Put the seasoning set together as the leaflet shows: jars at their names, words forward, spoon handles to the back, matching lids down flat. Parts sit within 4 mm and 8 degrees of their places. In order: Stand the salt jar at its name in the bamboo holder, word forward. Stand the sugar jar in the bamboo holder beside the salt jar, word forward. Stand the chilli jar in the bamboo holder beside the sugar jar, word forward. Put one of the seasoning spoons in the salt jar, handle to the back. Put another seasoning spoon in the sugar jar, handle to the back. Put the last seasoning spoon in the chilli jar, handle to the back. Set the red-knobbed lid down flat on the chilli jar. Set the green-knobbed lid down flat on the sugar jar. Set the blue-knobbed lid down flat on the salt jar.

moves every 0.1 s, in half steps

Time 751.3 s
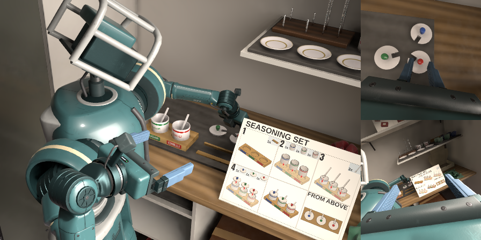C533 R498627421568515572571511431110e462692365 L567749623534583544578502437033e476697613

L502512501498500499500
L504524502
L507536504497502501500
L511542506
L508540507498502499500
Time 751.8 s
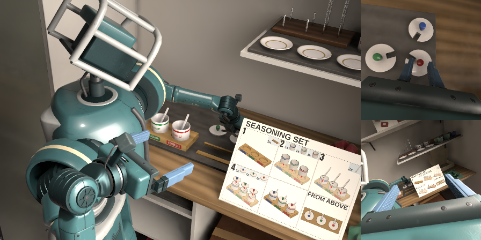C533 R498627421568515572571511431110e462692365 L569758624534584542577501436033e477699611

L508534507
L506526506
L504516505
L501508503
hold
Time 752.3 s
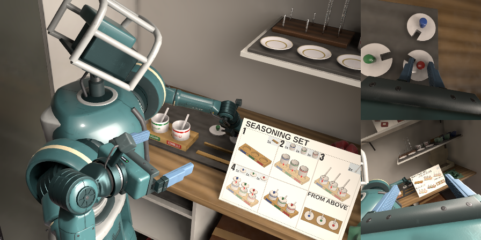C533 R498627421568515572571511431110e462692365 L570763625535584542577500436033e478701610

hold
L500500500500500500479
hold
hold
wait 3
L500498500500500500494
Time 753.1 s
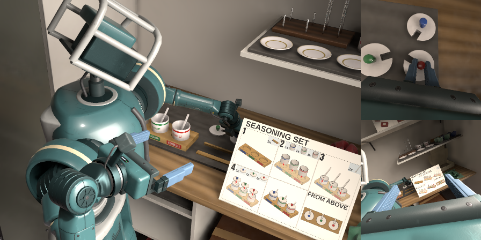C533 R498627421568515572571511431110e462692365 L570763625535584542577500436018e478701610

L498492499
L496480498
L488458498500506500500
L476438498500512500500
L462418498500518500500
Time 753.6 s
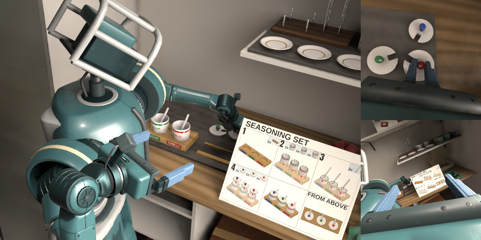C533 R498627421568515572571511431110e462692365 L567754625537584540574500432018e473697612

L452404497500524500500
L443404496500530500500
L433416498502534501500e414514478
L418442496502540501500e406546451
L403466498500548500500e401558430
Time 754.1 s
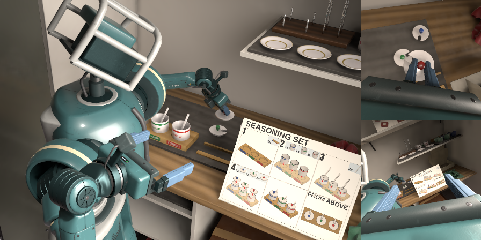C533 R498627421568515572571511431110e462692365 L550731624546584527550500413018e451699608

L391486495501554498500e402554417
L385500494501556498500e411546413
L385508494502556501500e429536418
L390514493502554501500e444520431
L411528492500544500500e456506447
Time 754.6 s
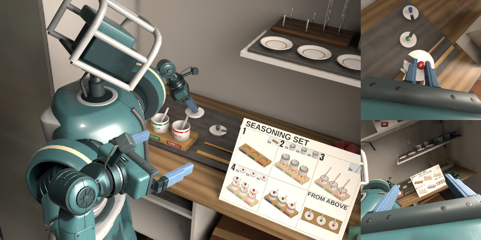C533 R498627421568515572571511431110e462692365 L519730622554584501501501400018e429709587

L434538496500532500500e476512457
L462538498499520502500e499524468
L483530498499510502500e507522479
L494518499
hold
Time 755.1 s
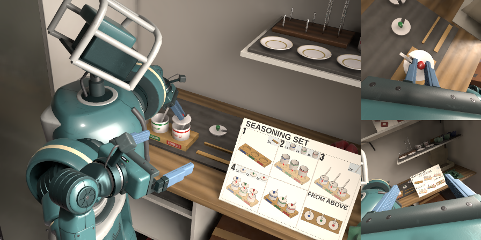C533 R498627421568515572571511431110e462692366 L509738621553584491483500401018e427713579

hold
hold
L502504501498500499500
L502510501
L499516502498500499500
L499520502496500500500
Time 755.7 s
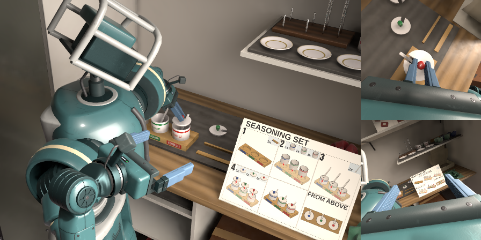C533 R498627421568515572571511431110e462692365 L509740622553584490483499401018e427713578

L499518502
L499514502
L500514500
L500512500
L500510500
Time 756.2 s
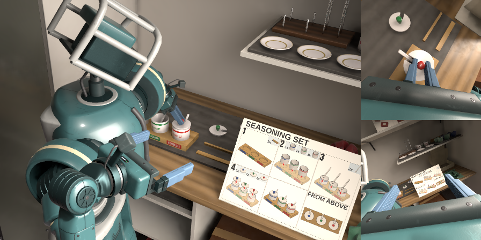C533 R498627421568515572571511431110e462692365 L509744622553584489483497401018e427714578

L500506500
hold
L500502500
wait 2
L500502500500500500515
hold
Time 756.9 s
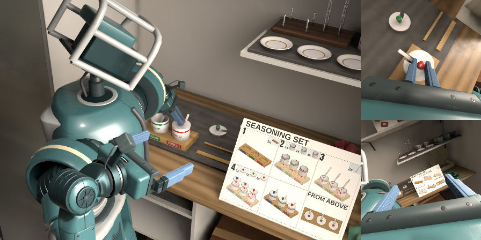C533 R498627420568515572571511431110e462692365 L509745622553584489483498401022e427715577

hold
hold
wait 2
L497494501
L495484502
L495470504
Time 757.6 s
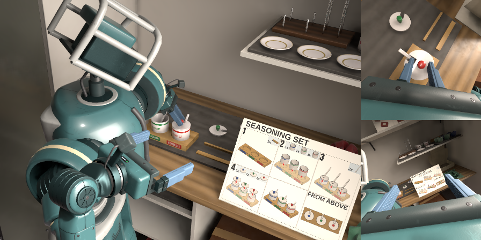C533 R498627421568515572571511431110e462692366 L508743622553584489483498401033e427714578

L501464507
L521476516
L546494525
L570514534500498500500
L588528539
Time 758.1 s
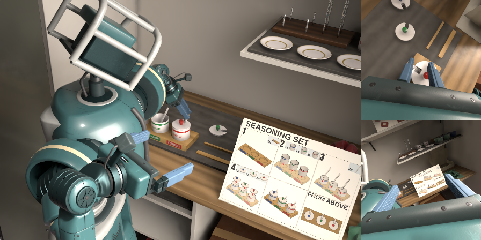C533 R498627421568515572571511431110e462692365 L517740628553584489484498401033e433713587

L592532541502498501500e577510547
L590532540
L580528537503498499500
L567524532
L548518521503498499500
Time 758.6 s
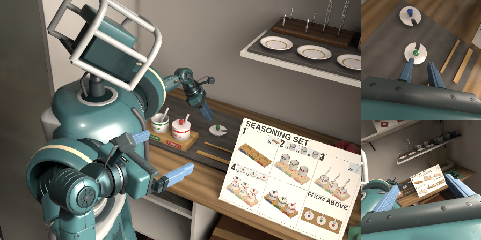C533 R498627421568515572571511431110e462692365 L540748638553584490485498401033e453713598

L529512514
L512506507
L504500502
hold
hold
L503510499
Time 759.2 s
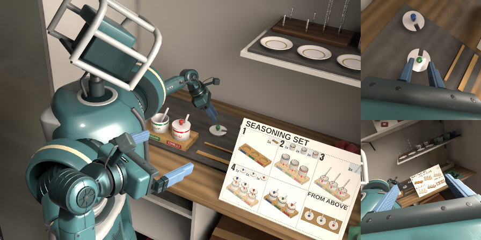C533 R498627421568515572571511431110e462692365 L544750639553584491485499401033e456713599

L506522497500498500500
L511534497
L515540497
L514540499
L512534500e515514490
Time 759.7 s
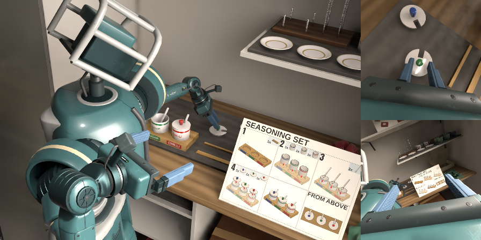C533 R498627421568515572571511431110e462692365 L547759639553584492486499401033e459715598

L508524498
L505516498
L503508499
L500504500
hold
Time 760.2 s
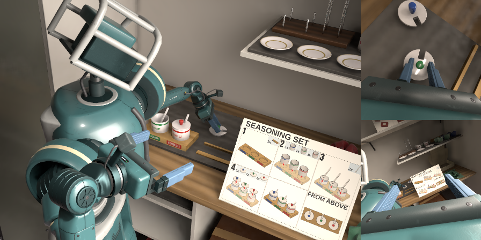C533 R498627420568515572571511431110e462692365 L548763638553584492486499401033e461717597

hold
L500500500500500500479
hold
hold
hold
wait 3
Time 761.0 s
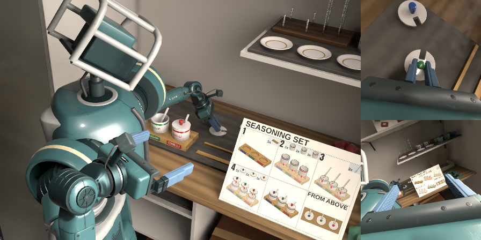C533 R498627421568515572571511431110e462692365 L548763638553584492486500401018e461717597

L498492499500498500500
L494480499500496500500
L482456499500492500500
L470434497500484500500
L456414497500474500500
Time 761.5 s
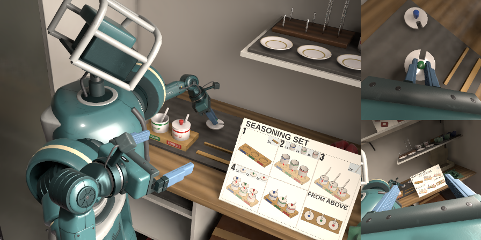C533 R498627421568515572571511431110e462692365 L543751638554584498496500400018e456716596

L441404495498466499500e448496483
L424414493498458499500e444504469
L410436494498450499500
L394464495497440501500
L380486494497432501500
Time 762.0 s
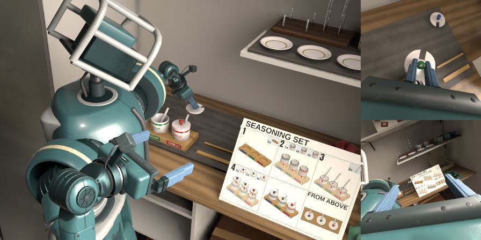C533 R498627421568515572571511431110e462692365 L519733637549584523543500410018e439717586

L372498492498428499500e442524405
L371504491498428499500e454522400
L388514492499436502500e467516409
L408524493499448502500e481512421
L438526496498466499500
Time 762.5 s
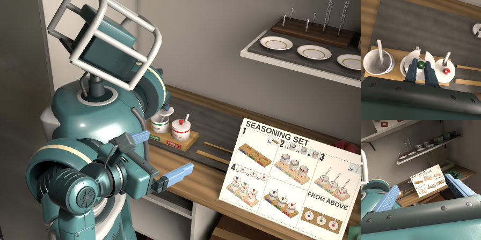C533 R498627421568515572571511431110e462692366 L489736634529584546585500448018e427721561

L467522498500480500500
L487512500
hold
hold
hold
L500506500
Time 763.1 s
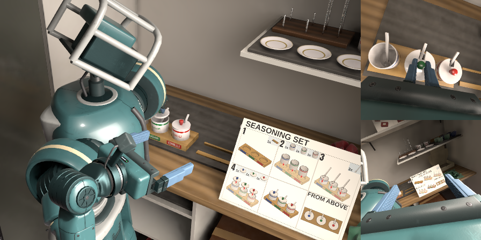C533 R498627421568515572571511431110e462692366 L486738634526584548588500453018e427722557

L499510502
L500514504
L500516504502500501500
L501516503
L500514500
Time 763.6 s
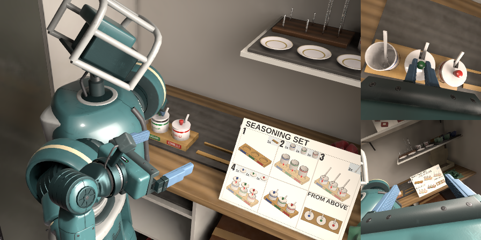C533 R498627421568515572571511431110e462692366 L486742635525584549588501453018e427723555

L500514500
L500514500
L500514500
hold
L501510503
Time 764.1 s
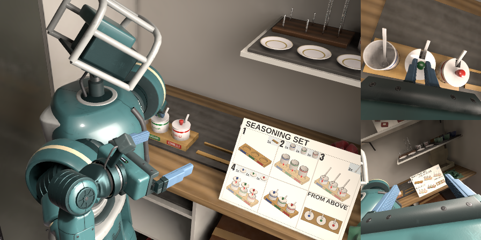C533 R497627420568515572571511431110e462692366 L486744635526583549588501453018e427723554

hold
hold
L503506504
L503502504497502501500
L503496504499508502500
L502492501499514502500
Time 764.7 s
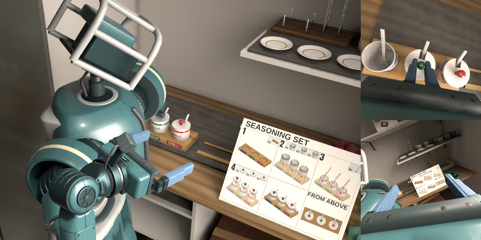C533 R498627421568515572571511431110e462692366 L486744635526584548587501450018e427723555

L502492501500510500500
hold
hold
hold
L498500499498500504500
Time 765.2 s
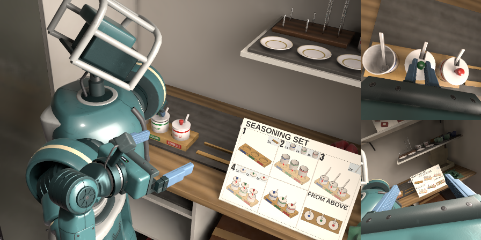C533 R498627421568515572571511431110e462692366 L487743635528584546585501447018e426722556

L497500496496500507500
L498502499
L498504499497498501500
L500506500
L500504500500496500500
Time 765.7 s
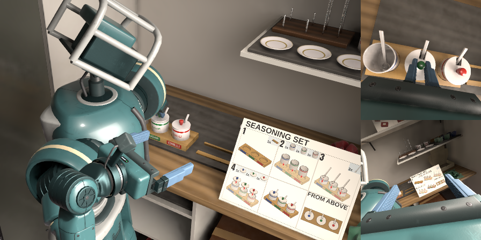C533 R498627421568515572571511431110e462692366 L486744635525586544585502448018e426722558

L500502500500490500500
L500502500500484500500
L501500498500482500500
L501500498500482500500
hold
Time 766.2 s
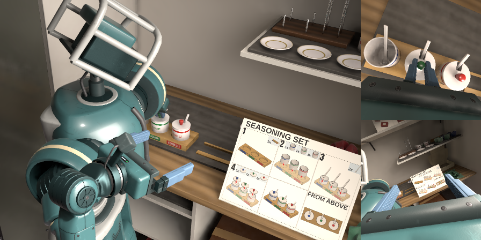C533 R498627421568515572571511431110e462692366 L486745635518586548592502461018e429724557

hold
L499500502500506500500
L500500500500510500500
L498502499500508500500
L498502499500506500500
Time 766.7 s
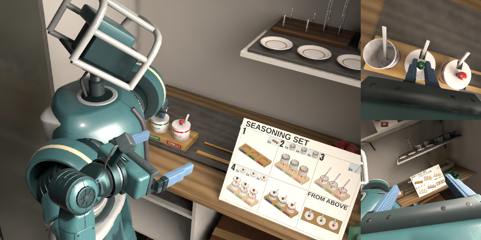C533 R498627421568515572571511431110e462692366 L486745635521586547590502456018e428723557

hold
hold
L500502500500500500515
hold
hold
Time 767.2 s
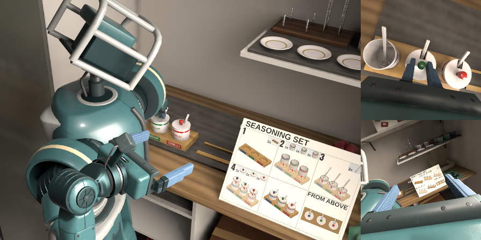C533 R498627420568515572571511431110e462692366 L486745635521586547589502455031e428723557

hold
hold
hold
L499492497
L500480496
L504468493500498500500
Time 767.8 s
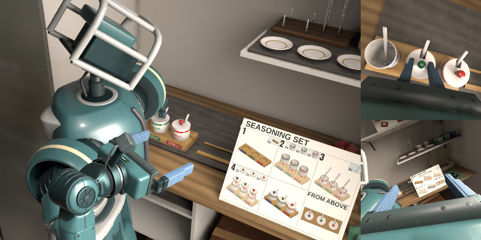C533 R498627421568515572571511431110e462692366 L486743634521586546589502455033e427723558

L516462491500496500500
L544468494500490500500
L574478502501484498500e547512564
L600492509501480498500e548492597
L614502512500478500500e550470621
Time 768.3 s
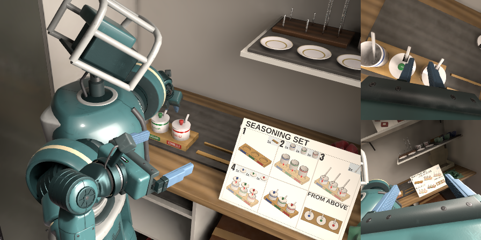C533 R498627420568515572571511431110e462692365 L501736634517585549594502465033e436723573

L619504512500476500500e564454628
L620504513501474498500e581444624
L621506511501474498500e597434614
L621506511498476499500e609424600
L621504511498476499500e620412586
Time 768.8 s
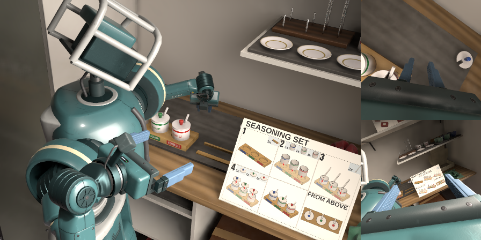C533 R498627421568515572571511431110e462692365 L535738638504585553599503489033e460707605

L618506509499476497500e626404566
L604508509499478497500e617424536
L591512509499482497500
L578514508499486497500
L567518507499488497500
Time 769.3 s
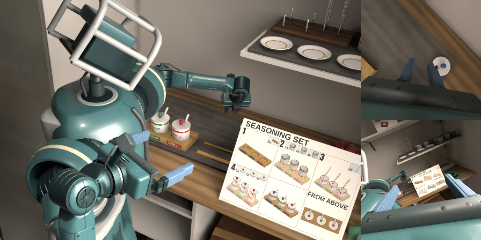C533 R498627421568515572571511431110e462692365 L562741641493584555600503508033e491688614

L560522507499488497500
L558524506497488496500
L564528503497488496500
L570532502499490497500
L558526498498492499500
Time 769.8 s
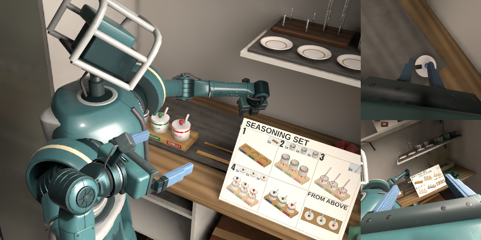C533 R498627421568515572571511431110e462692365 L578748644487583554598501521033e511694603

L540518494498496499500e550496466
L522510494
hold
hold
hold
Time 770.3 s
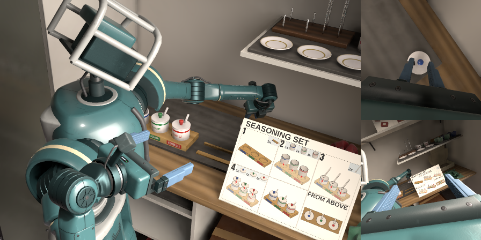C533 R498627421568515572571511431110e462692365 L583750643486584553597501523033e518693598

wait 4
L501500498
hold
hold
hold
L501510503
L502522505501500498500
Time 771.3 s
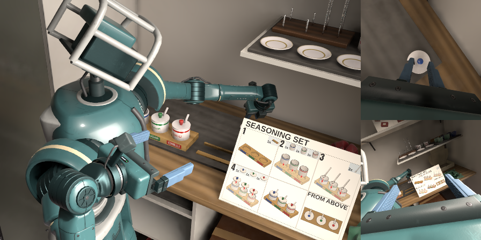C533 R498627421568515572571511431110e462692365 L583751643487584553597501523033e518694598

L502534508e507498495
L501540510e511496492
L500536512e513498489
L500534509e514498487
L498524508
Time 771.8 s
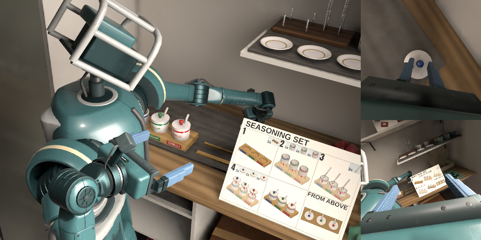C533 R498627421568515572571511431110e462692365 L583761646487584553597501523033e522693595

L499514506501500498500
L501508503
hold
L500500500
hold
hold
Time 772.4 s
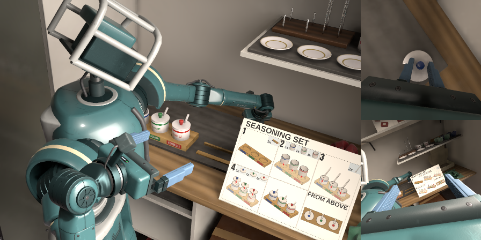C533 R498627421568515572571511431110e462692365 L583763647488583554597500523033e522694594

hold
L499500502
hold
L499500502
hold
hold
hold
L500500500500500500479
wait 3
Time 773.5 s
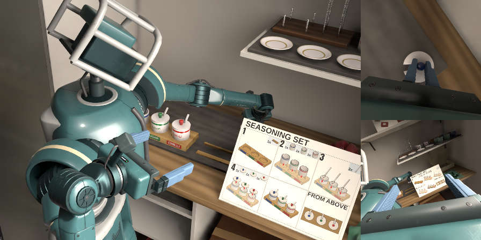C533 R498627421568515572571511431110e462692365 L583763647488583554597500523018e522694594

hold
hold
L500496500
L497488501
L487474502500508500500
L474460502500518500500
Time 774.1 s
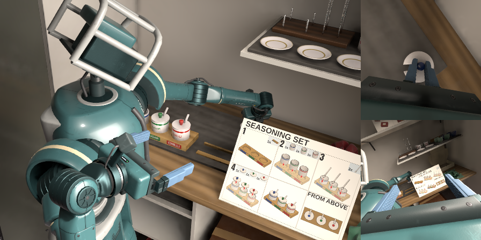C533 R498627420568515572571512431110e462692365 L582760647489583554598500520018e518693598

L462448502500526500500e419442581
L451440503500534500500e417396585
L441440500500540500500
L437440495499544502500
L432442495499546502500e460314510
